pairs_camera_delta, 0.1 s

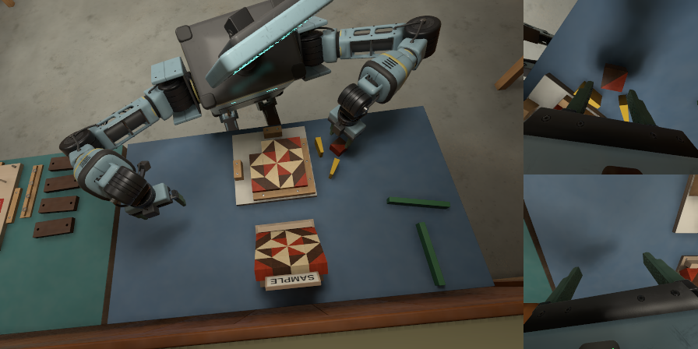R -295 103 819, 9 37 92, 94 -33 5, 110. L 276 -128 956, 7 38 92, 64 69 -34, 61. Base. Camera 937, -9 -38 -92

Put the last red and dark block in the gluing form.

R: position x=+0 y=+1 z=+0 | L: position x=+7 y=+3 z=+6 rotation rx=+0.1 ry=-0.2 rz=-1.1 | base forward=+0 left=+0 turn_left=+0.0
